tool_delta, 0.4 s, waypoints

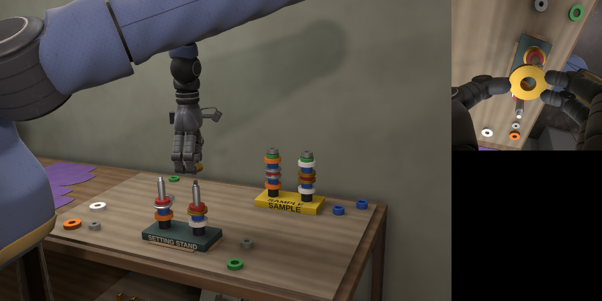R -108 399 1175, -1 100 -1, -19 -1 -98, 43, tips 0 -33 158, 15 33 160, -15 31 160. Base. Camera 612, -1 29 96, 100 5 0

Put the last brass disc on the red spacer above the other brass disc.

R512516517499500500486t500515494i500486495m500487495 B500500500
